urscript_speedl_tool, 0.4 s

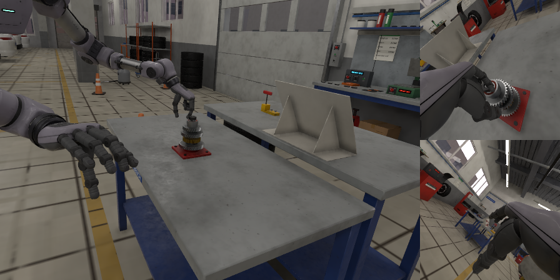R -155 227 405, 58 71 -40, 63 -71 -33, 96, tips 15 -12 123, 26 105 124, 5 106 125, -16 106 122, -40 102 103. L -93 313 1159, 0 100 -4, -98 1 18, 25, tips 15 -13 124, 22 -63 123, 5 -43 74, -11 -40 66, -27 -37 59. Base. Camera 484, 2 34 94, 100 -7 0

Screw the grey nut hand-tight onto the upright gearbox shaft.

speedl(in_tool([0.000, 0.000, 0.000, 0.00, 0.00, 0.00]), a=5) # right
rq_move(0) # right
set_thumb([0.000, 0.000, 0.000]) # right
set_index([0.000, 0.000, 0.000]) # right
set_middle([0.000, 0.000, 0.000]) # right
set_ring([0.000, 0.000, 0.000]) # right
set_little([0.000, 0.000, 0.000]) # right
speedl(in_tool([0.000, 0.000, 0.000, 0.00, 0.00, 0.00]), a=5) # left
rq_move(126) # left
set_thumb([0.000, 0.000, 0.000]) # left
set_index([-0.001, 0.005, 0.001]) # left
set_middle([0.000, 0.000, 0.000]) # left
set_ring([0.000, 0.000, 0.000]) # left
set_little([0.000, 0.000, 0.000]) # left
set_base([0.002, 0.001, -0.003])
